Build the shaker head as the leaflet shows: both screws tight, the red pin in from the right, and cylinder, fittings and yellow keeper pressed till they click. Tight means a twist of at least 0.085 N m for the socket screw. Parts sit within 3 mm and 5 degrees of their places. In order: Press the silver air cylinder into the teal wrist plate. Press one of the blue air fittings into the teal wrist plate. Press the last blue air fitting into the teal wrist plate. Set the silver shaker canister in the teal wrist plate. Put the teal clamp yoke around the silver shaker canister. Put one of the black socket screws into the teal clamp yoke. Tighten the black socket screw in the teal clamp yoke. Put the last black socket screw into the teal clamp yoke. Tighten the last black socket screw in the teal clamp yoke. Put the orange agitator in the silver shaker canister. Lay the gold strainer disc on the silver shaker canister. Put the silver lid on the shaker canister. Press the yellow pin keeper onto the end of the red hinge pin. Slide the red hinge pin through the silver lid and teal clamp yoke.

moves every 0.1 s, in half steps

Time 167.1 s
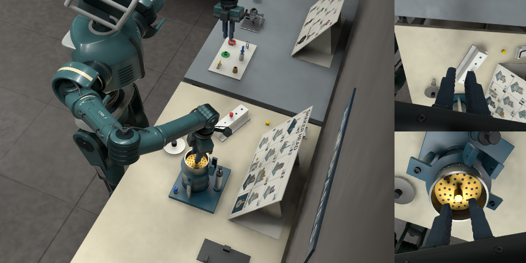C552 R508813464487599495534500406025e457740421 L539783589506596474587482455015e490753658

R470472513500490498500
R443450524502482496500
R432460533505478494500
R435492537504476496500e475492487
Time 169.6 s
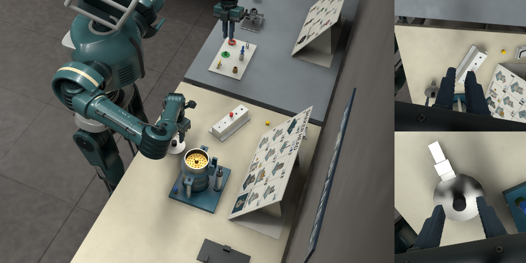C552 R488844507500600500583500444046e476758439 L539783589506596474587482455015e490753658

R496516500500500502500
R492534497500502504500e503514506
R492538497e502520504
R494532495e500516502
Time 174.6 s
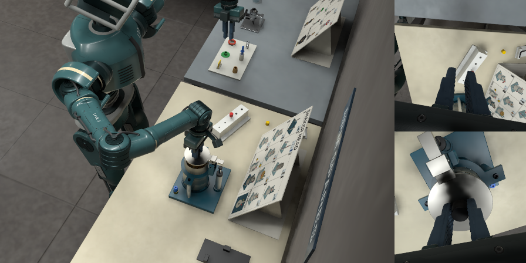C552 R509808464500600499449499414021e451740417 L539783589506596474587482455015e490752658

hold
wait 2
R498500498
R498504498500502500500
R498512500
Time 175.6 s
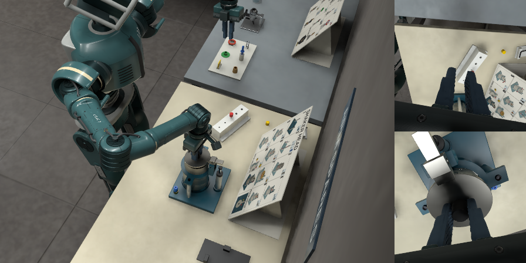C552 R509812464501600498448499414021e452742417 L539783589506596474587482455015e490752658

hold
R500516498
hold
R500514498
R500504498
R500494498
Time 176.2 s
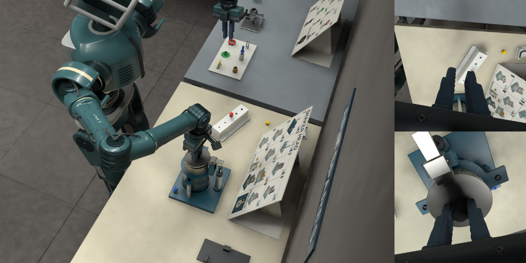C552 R509812464500600498448499414021e452742417 L539783589506596474587482455015e490753658

R500482500
R500474500
R500480500
R500492500
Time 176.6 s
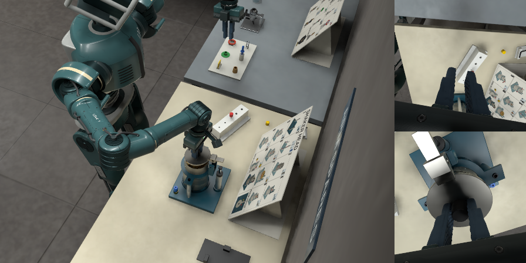C552 R509808464500600499448499414021e451740417 L539783589506596474587482455015e490752658

hold
hold
R500500502507500507500
R500500502512500515500
R500502502514500518500
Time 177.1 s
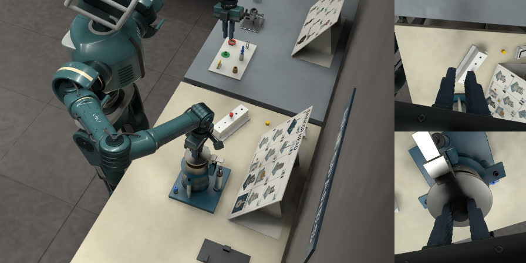C552 R509808464494600504448500414021e452741417 L539783589506596474587482455015e490752658

R498500502512500517500
R498500502507500511500
hold
hold
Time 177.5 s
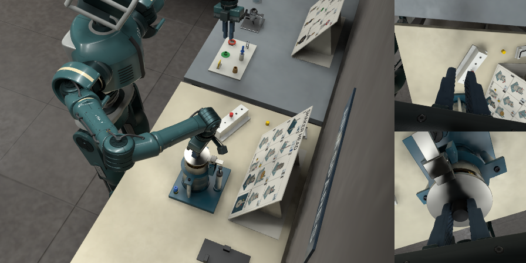C552 R509809465486599509448500414021e454743418 L539783589506596474587482455015e490752658

hold
R500500498
R500502498
R500510500
R500520500
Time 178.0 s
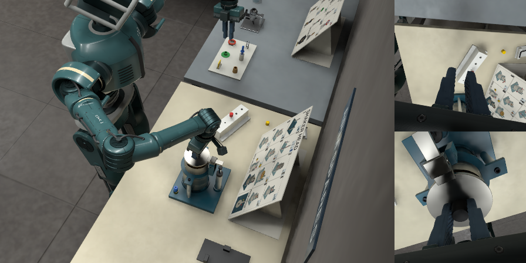C552 R509810464486599509448500414021e454743418 L539783589506596474587482455015e490752658

R500526500
R498524500
R498514500
hold
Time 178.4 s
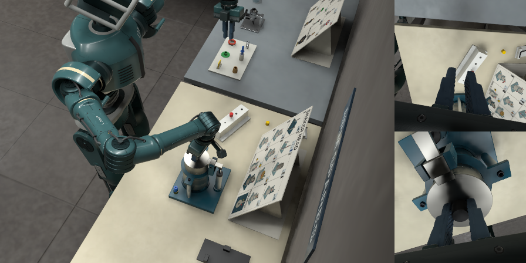C552 R509814464486599509448500414021e454745418 L539783589506596474587482455015e490752658

hold
hold
R500504500502500500515 L500500500500500500525
R500504500502500500513
R500504498500500500500
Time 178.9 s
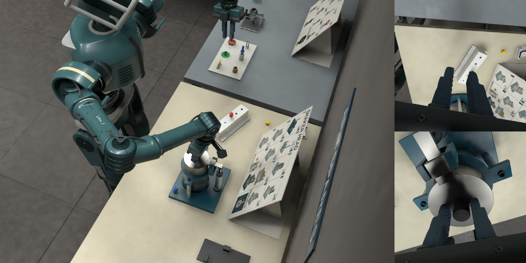C552 R509814465486599509448501414034e454745418 L539783589506596474587482455025e490752658

hold
hold
hold
R498486498e496486500 L512514485502500500500
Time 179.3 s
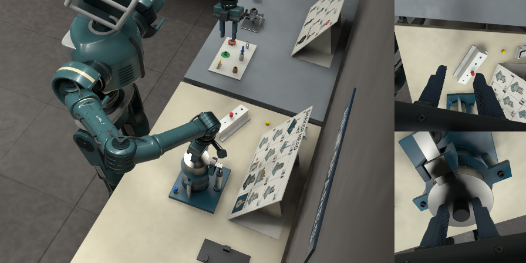C552 R509814465486599509448500414034e454745418 L539783589506596474587482455040e490752658

R498456498 L533536459506502501500
R489440487503494494500 L549554443508502501500
R468448462503486488500 L553558438508502501500
R448460444504480484500 L551558437508502501500
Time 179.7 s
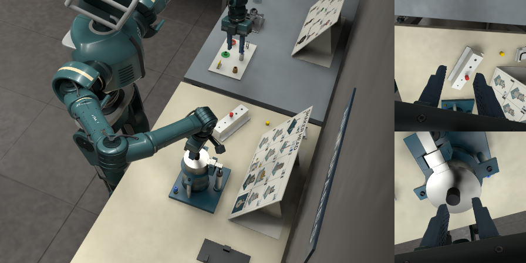C552 R506804461489599510453503412034e447741415 L548793578505598479587486452040e502750650

R443464437504478482500 L549556437510500501500
R445464437502478482500 L551558437510500501500
R446464440502478482500 L555558438508502501500
R444464439502476482500 L555558438508502499500e557506424
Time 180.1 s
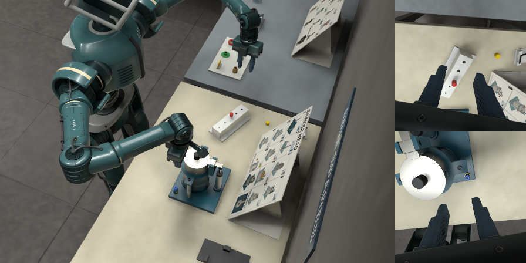C552 R494796447501599511469511406034e425742407 L559806565503599486586491451040e516751636

R442464439500476482500 L553558438508502499500e551504419
R444464439500478482500 L553558438508502499500
R446464440500478482500 L555556438508502501500
R447462438498478482500 L555556438508502501500
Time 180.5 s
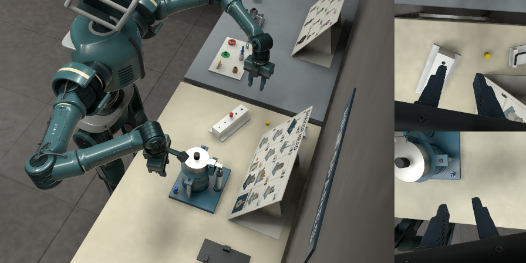C552 R482788434513598513487515402034e403748406 L570818551501600492586495449040e527753617

R445464437498478482500 L553558438508502499500
R457474453498484486500 L553556438508502499500
R478488477499492494500 L556556436508502499500
L546544451506502499500
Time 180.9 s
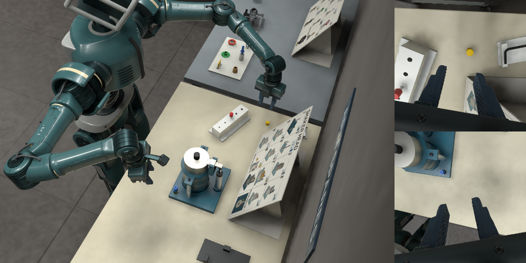C552 R473782424522597514500514401034e389753408 L581831538500600498585499447040e532760594

L523522476
hold
hold
L502500500
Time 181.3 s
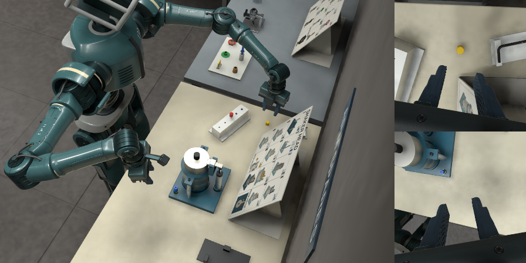C552 R473782424522597514500514401034e390753408 L584834535501600499585499447040e532762588

hold
hold
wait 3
R500500502
hold
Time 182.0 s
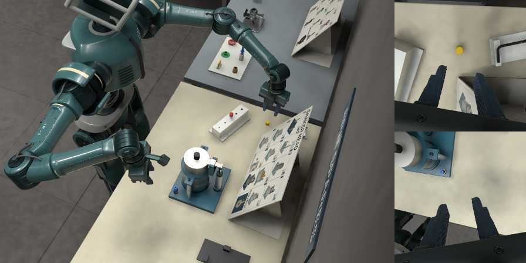C552 R473783424522597514500514401034e390753408 L584834535501600499585499447040e532762587

hold
hold
L500530504502500502500
L497562506
